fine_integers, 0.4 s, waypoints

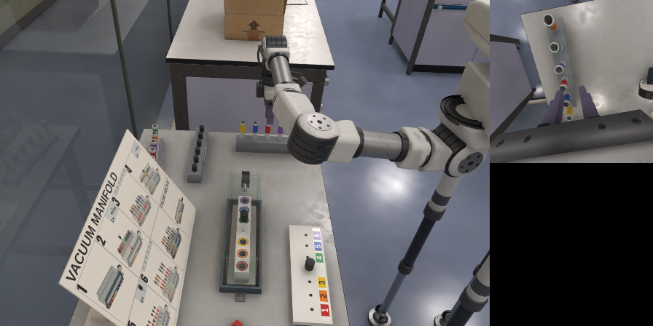R 663 -280 138, -1 0 -100, -8 100 0, 28. Base. Camera 724 775 827, 1 -77 -64, -100 -3 3
66280,-27995,13836,1278,-31339,-29,2846,0,0,0

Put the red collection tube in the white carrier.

66326,-29652,13046,49,-31410,24,2846,-21,5,-1
